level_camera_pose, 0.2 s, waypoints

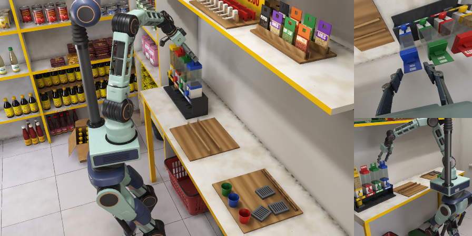R 55 859 1888, 55 81 21, -34 -1 94, 69. Base. Camera 1226, -2 56 83, 100 3 0
R514715722555581521466499594069 B500500500

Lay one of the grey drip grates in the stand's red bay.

R511710719555581521466499594069
